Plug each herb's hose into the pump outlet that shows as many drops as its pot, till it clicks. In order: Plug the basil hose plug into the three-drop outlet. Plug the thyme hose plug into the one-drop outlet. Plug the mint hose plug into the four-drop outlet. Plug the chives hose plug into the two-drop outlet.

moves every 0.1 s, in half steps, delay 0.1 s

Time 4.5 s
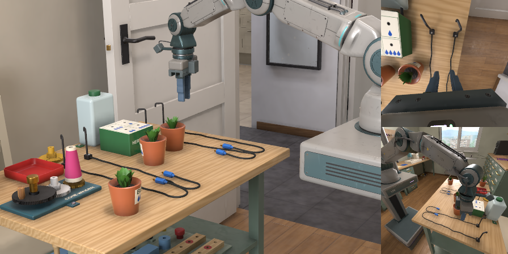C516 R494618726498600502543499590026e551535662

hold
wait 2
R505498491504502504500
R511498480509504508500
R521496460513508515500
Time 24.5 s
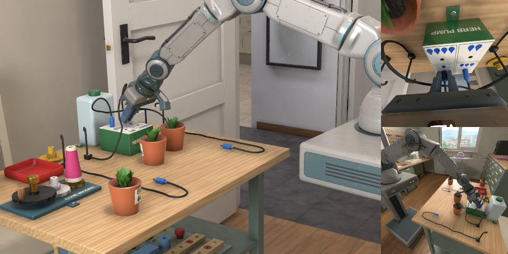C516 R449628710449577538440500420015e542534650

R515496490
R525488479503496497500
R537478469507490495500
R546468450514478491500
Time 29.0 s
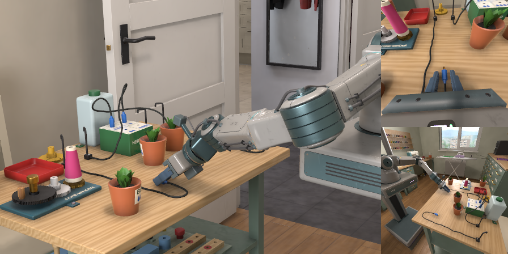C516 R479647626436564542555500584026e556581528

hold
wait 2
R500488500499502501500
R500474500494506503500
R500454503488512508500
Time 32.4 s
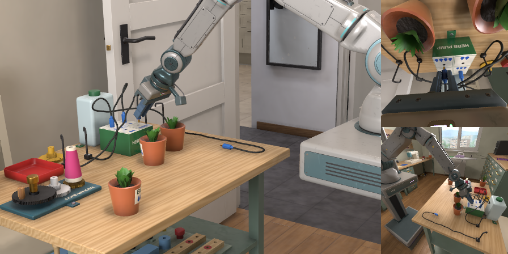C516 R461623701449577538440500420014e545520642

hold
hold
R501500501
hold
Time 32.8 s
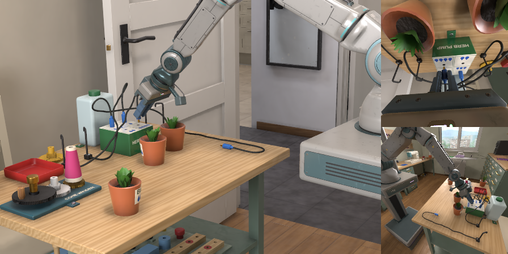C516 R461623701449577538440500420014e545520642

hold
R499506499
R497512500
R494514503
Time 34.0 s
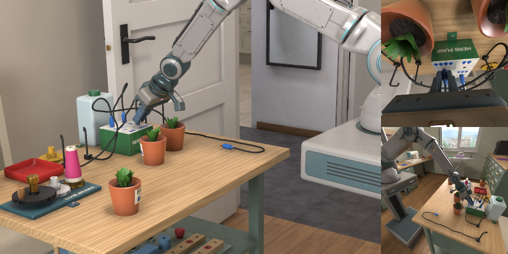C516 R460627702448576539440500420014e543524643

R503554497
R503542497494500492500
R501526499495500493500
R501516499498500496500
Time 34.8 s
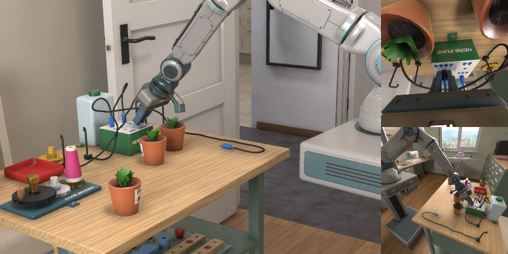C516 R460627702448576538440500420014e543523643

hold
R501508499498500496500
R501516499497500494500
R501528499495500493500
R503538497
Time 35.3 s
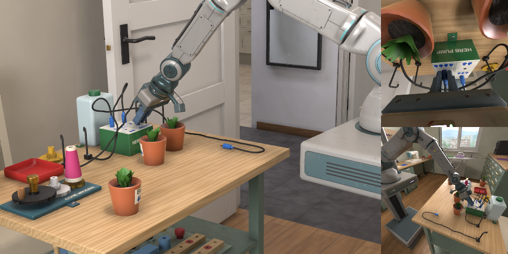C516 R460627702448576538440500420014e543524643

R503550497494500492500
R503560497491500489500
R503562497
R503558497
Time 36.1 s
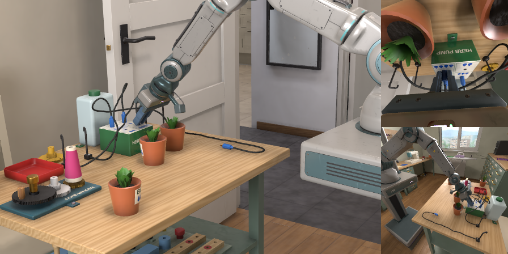C516 R460628702448576538440500420014e543524643

R500498500499500499500
R500496500
hold
hold
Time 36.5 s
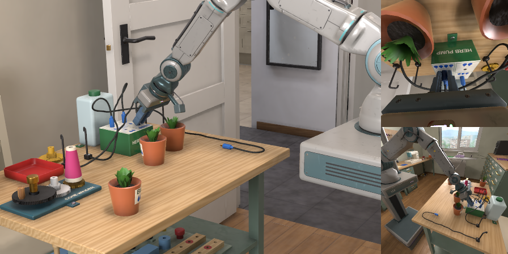C516 R460628702448577538440500420014e543524643

R501498499500500500514
R501500499
R504494496
R510486493
R521472484499502499500
R530464479496506502500
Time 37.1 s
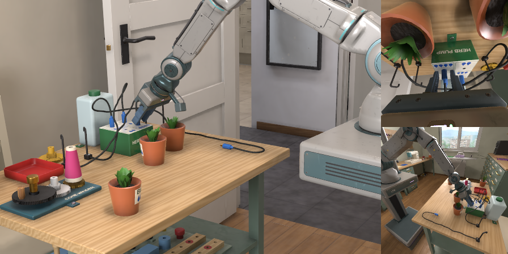C516 R461626701448577538440500420028e543522642

R542460476489518509500
R556460475481530518500
R566464474470546527500
R571472476463560534500
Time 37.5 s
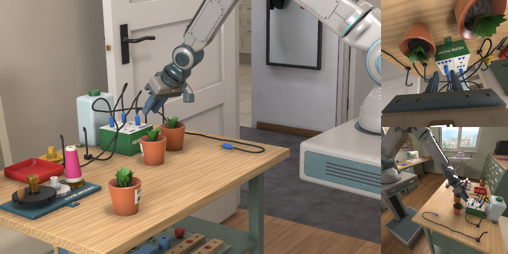C516 R470618696448576539429487431028e549512638

R571482482456570538500e542456496
R572490487453572541500e547464511
R569496496451572544500
R568500500451572544500
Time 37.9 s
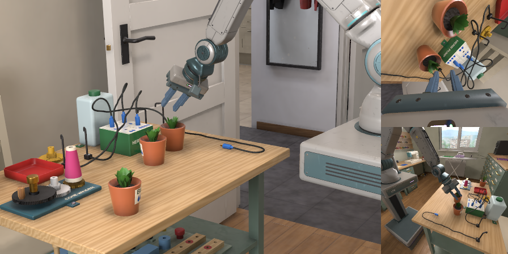C516 R485614692446573541416449481028e558502637

R564502502451572544500
R562504500449570546500
R564502502449570546500
R565502503448570547500
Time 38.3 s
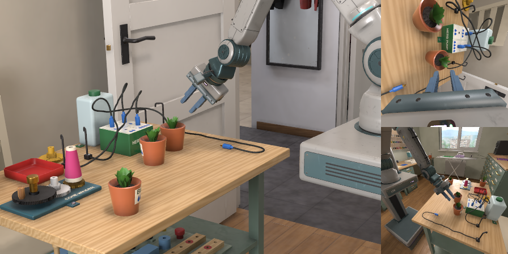C516 R499615693444571543443429541028e571499648

R564504502448568547500
R564506502448568547500e576510557
R561510502448566547500
R557520501449564546500
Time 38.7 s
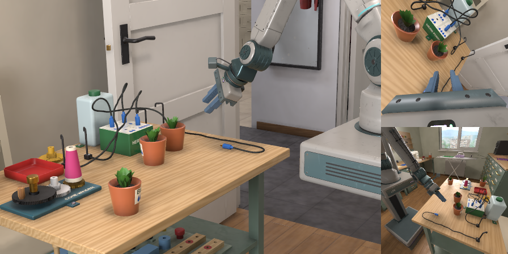C516 R512616694443568545497443582028e587499660

R550542502452560546500
R543560501454556544500
R531572499459548538500
R521572498467538530500
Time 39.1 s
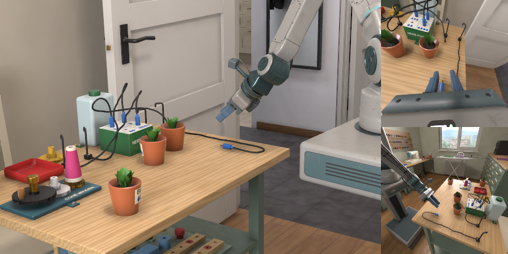C516 R522625694441565547546480586028e602511676

R514556497478526521500
R507536498488516513500
R504518498495508506500
hold
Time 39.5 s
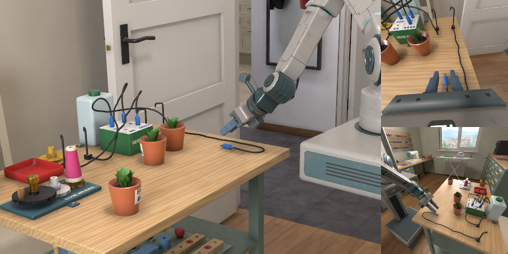C516 R525635694440564548562499579028e609528687

R500502500
R500500500500500500500
hold
R500500500
R500502500
R500508500
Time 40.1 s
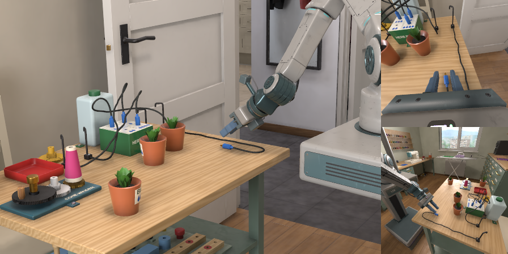C516 R525636694440564548562500578028e609529688

R501516501500498500500
R501528501500496500500
R503536503500494500500e502532513
R501536501e499532513
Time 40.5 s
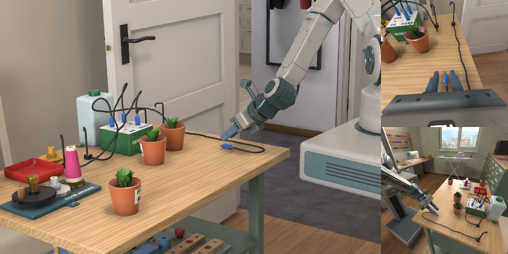C516 R525640694439564547561500579028e609533690

R501530499e496528510
R501522499500498500500
R501514501
hold
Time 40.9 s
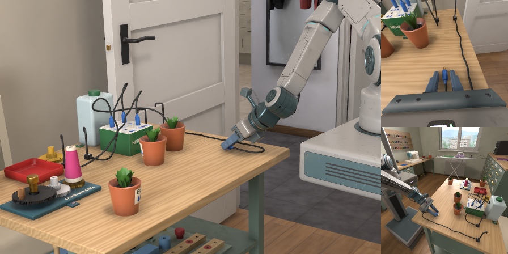C516 R525646694438564546559500581028e609538692

hold
R499500499500500500473
hold
R500500500
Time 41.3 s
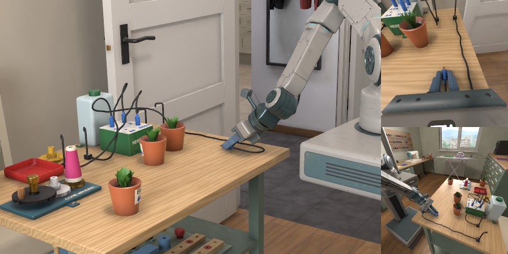C516 R525646694438564546559500581014e609539692

hold
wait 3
R500490500
R500476500503496497500
R500454500510490493500
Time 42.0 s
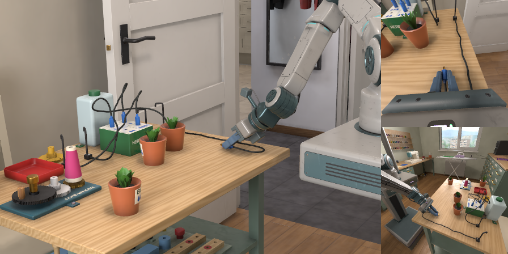C516 R525645694438564546559499581014e609539692

R496438502516480485500
R492426503529468475500
R487422505540456466500
R482424502547446459500
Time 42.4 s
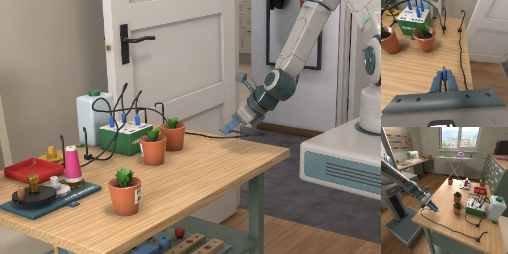C516 R524632695439565545543479588014e606523684

R475430501551438454500
R463440499555436453500
R452454496555434453500
R437468491553434454500
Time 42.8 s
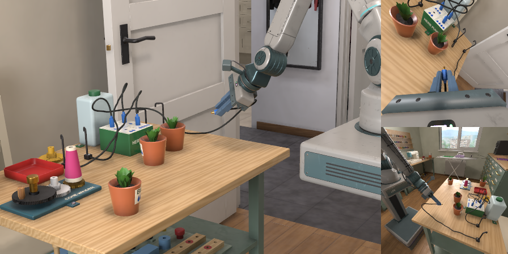C516 R518618694441568544491441580014e594502666

R430476487553432454500
R427482484553432454500
R423484483553430454500
R420494480551430454500
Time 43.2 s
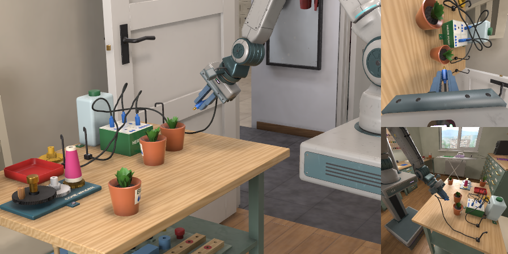C516 R504613691443571542439429537014e578496650

R414504478551430454500
R410514474549430456500
R407518471549428456500
R408524475548428457500
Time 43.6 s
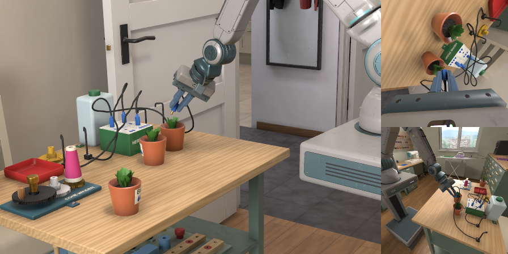C516 R485615686446574540416451476014e561499636

R410526482545430460500
R416528493540440466500
R424526503534450472500
R434520515523464481500
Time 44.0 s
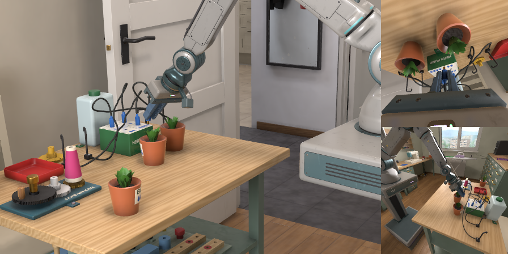C516 R467620683448576539430488430014e546509626

R443514526514478488500
R452506532
R460502528
R472498521
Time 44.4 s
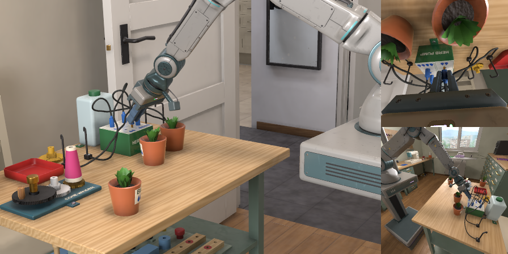C516 R456622688449577539440500420014e540518629

R485500513
R492498506
R496500502500498500500
hold
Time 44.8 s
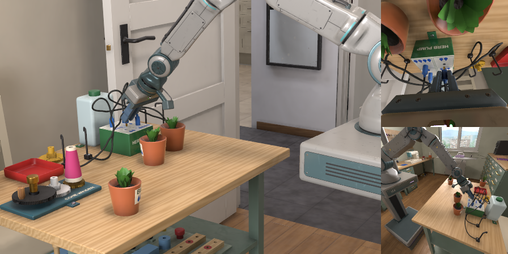C516 R452622691449577539440500420014e539521632

R500500500500500500500
hold
hold
R501500501
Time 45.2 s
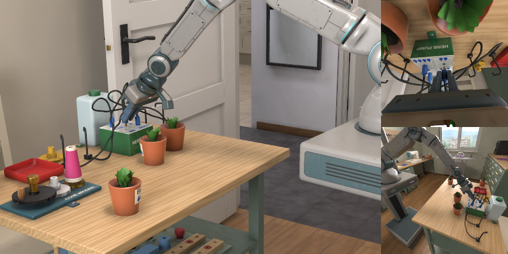C516 R452622691449577538440500420014e539522632

hold
hold
hold
R501506499
R500514497
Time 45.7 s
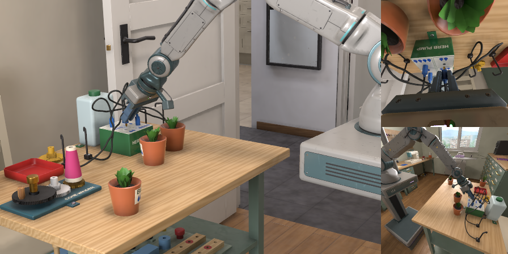C516 R452622691449577538440500420014e539522632

R497516500
R493512505
R496510504
R500512500
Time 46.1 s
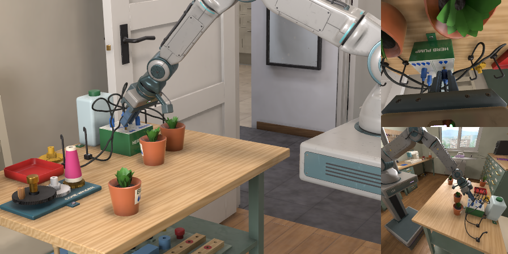C516 R452625691449577538440500420014e538524632

R503522497499500499500
R503532497498500496500
R501540499495500493500
R503546497
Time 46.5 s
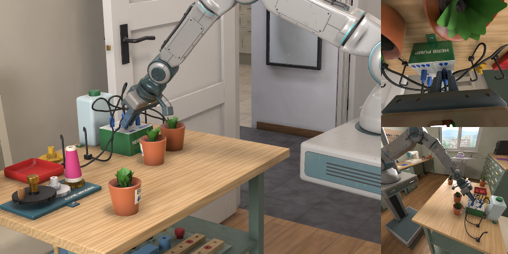C516 R452627691448576539440500420014e537525632

R503556497494500492500
R503558497493500490500
R504560498
R504558498
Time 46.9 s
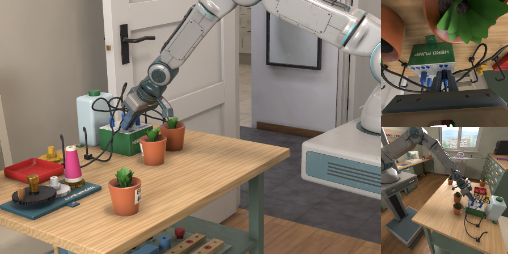C516 R452628691448576538440500420014e537527633

R504546498495500490500
R501530499495500493500
R501516499497500494500
R501504499500500497500
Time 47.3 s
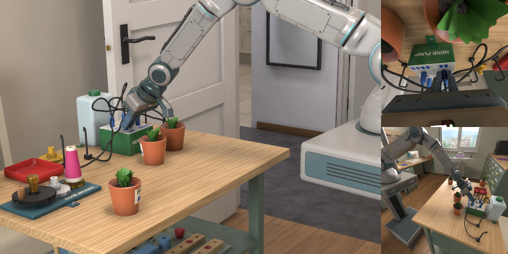C516 R452628691448576538440499420014e537526633

R501500499
R500498500
R500496500
hold
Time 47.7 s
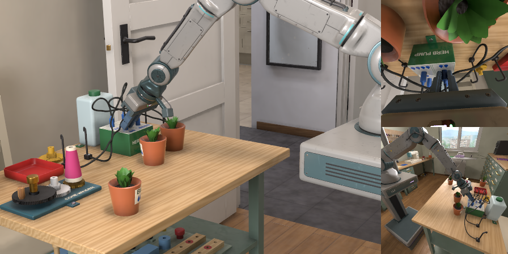C516 R452628691449577539440500420014e537525632

hold
R501498499500500500514
R501500499
R507500495
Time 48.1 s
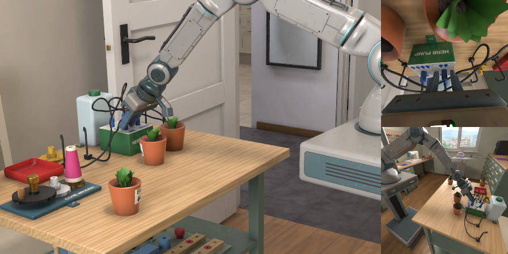C516 R452627691449577539440500420028e537525632

R512498492
R523488484
R534480475500500500508
R543468466
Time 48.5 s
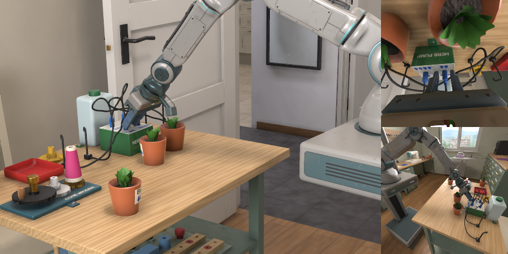C516 R455626688449577538440500420036e538523631

R551458460500500500512
R555448458
R555444461500500500509
R550448464
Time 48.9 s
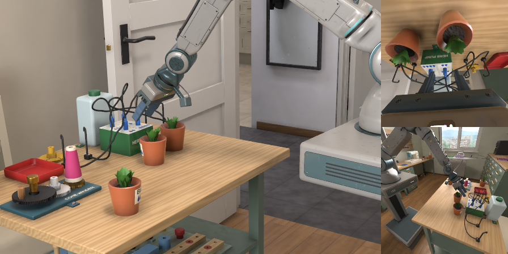C516 R466617680448576539440500420057e544511624

R541454470500500500504
R528468479
R517480488
R508492494
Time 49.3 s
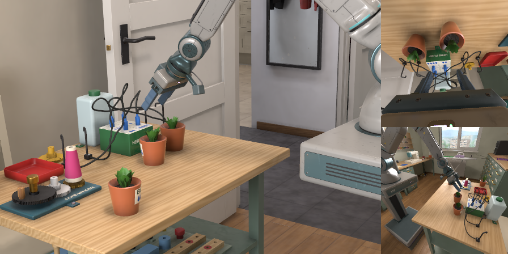C516 R473608675448576539440500420061e552500618

hold
hold
hold
hold
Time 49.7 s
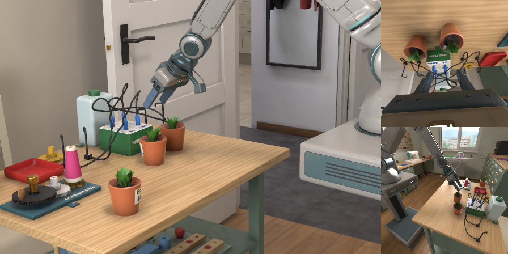C516 R474608674448576539440500420061e553499617

hold
hold
hold
hold
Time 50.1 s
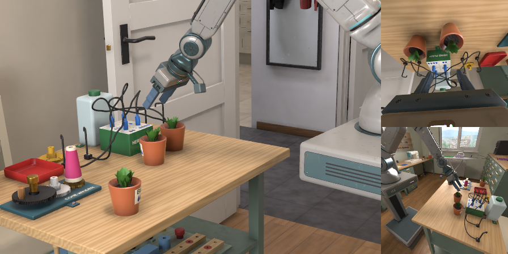C516 R474608674448576538440500420061e553499617

hold
hold
hold
hold
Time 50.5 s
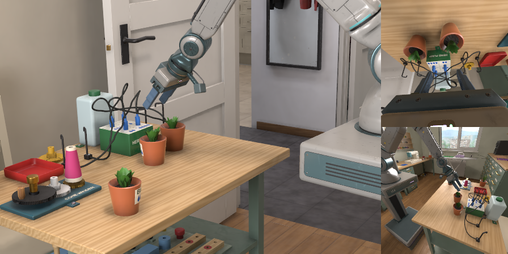C516 R474608674448576538440500420061e553499617

done
